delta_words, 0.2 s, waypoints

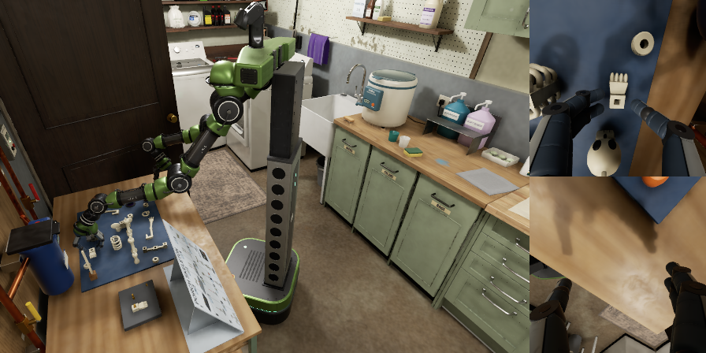R -544 1008 1445, 0 100 0, -96 0 28, 126, tips 0 -75 146, 12 74 147, -12 74 147. L -754 1031 950, -8 100 -5, -87 -9 -49, 36, tips 0 27 145, 12 -27 147, -12 -26 147. Base. Camera 1069, 1 55 83, 100 -2 0

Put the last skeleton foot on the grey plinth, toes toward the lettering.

R right 0 L left 1 down 12 near 1 tipaway 0 close 23t500488500i500512500m500512500 B500500500
